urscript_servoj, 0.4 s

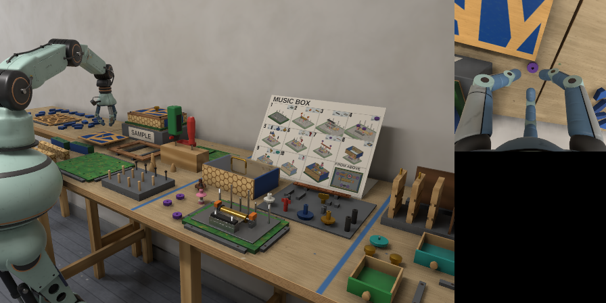R joints -32 67 43 -3 68 -41, 584 371 63, 0 -1 -100, 26 96 -1, 36, tips 0 -26 146, 21 13 147, -22 14 147. Torso joints 322. Base. Camera -428 -1160 466, 76 58 -30, 61 -79 1
servoj([-0.5672, 1.1635, 0.7482, -0.0531, 1.1809, -0.7188])
rq_move(191)
set_thumb([0.000, -0.026, 0.146])
set_index([0.021, 0.013, 0.147])
set_middle([-0.022, 0.014, 0.147])
set_torso([0.322])
set_base([0.000, 0.000, 0.0000])

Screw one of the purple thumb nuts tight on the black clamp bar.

servoj([-0.5681, 1.1742, 0.7700, -0.0467, 1.1411, -0.7521])
rq_move(190)
set_index([0.022, 0.014, 0.147])
